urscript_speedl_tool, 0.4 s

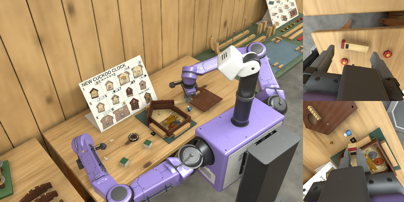R 149 1039 1249, 0 97 24, 26 23 -94, 19. L -336 1127 828, 0 100 0, -46 0 89, 94. Base. Camera 2031, -3 64 77, 100 5 0

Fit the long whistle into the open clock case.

speedl(in_tool([-0.110, -0.018, -0.008, 0.20, -0.41, -1.52]), a=5) # right
rq_move(255) # right
speedl(in_tool([0.000, 0.000, 0.000, 0.00, 0.00, 0.00]), a=5) # left
rq_move(0) # left
set_base([0.000, 0.000, 0.000])
